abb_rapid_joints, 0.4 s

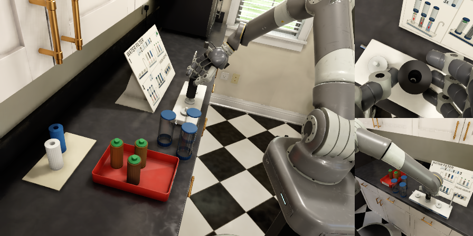R joints 99 47 24 88 11 60 -34, 310 -587 1073, 61 9 -79, 15 -99 0, 39, tips 0 -31 176, 30 25 178, 0 31 178, -30 25 178. Torso joints 890. Camera 518 470 1640, -12 -79 -60, -99 4 14
MoveAbsJ [98.7,46.8,23.7,87.7,11.0,60.4,-34.4], vmax, fine, tool0;
g_MoveTo 39.1;
Set_thumb [0.0,-31.5,176.1];
Set_index [30.3,25.4,177.7];
Set_middle [0.0,30.9,178.3];
Set_ring [-30.3,25.3,177.8];
Set_torso [890.0];

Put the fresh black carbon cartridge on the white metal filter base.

MoveAbsJ [98.7,48.3,23.6,87.9,11.7,58.7,-35.0], vmax, fine, tool0;
g_MoveTo 24.0;
Set_thumb [0.0,-28.4,175.1];
Set_index [30.3,24.5,177.7];
Set_middle [0.0,27.8,177.5];
Set_ring [-30.3,25.4,177.8];
